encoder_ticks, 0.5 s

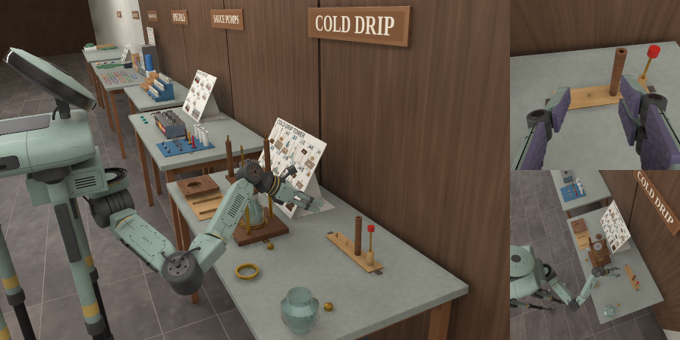R joints 72 73 -67 115 -137 75 42, 844 -185 213, 83 -13 -54, -16 -99 0, 50. Torso joints 599. Base. Camera 212 -1287 854, 34 86 -38, 92 -39 -7
2868,2873,1285,3358,491,2899,2523,50,599,0,0,2048

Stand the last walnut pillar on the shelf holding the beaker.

2799,2847,1260,3165,395,2785,2512,51,599,0,0,2048
